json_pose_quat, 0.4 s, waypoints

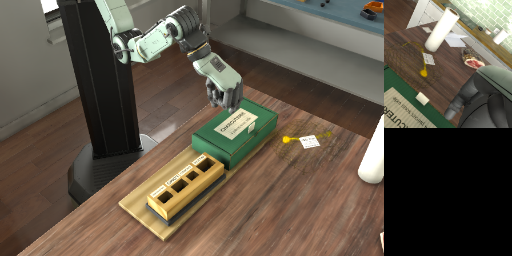R 649 322 170, 1 1 -100, 75 66 2, 20, tips 19 29 148, 20 83 150, 8 52 90, -14 48 80. Base. Camera 1450 14 843, -72 19 -67, 26 97 0
{"arm": {"position": [0.649, 0.322, 0.170], "rotation": [0.003, 0.411, 0.912, 0.009], "gripper": 0.020, "thumb": [0.019, 0.029, 0.148], "index": [0.020, 0.083, 0.150], "middle": [0.008, 0.052, 0.090], "ring": [-0.014, 0.048, 0.080]}, "base": [0.000, 0.000, 0.000]}

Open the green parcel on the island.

{"arm": {"position": [0.660, 0.399, 0.167], "rotation": [0.000, 0.353, 0.936, -0.001], "index": [0.019, 0.083, 0.150]}}
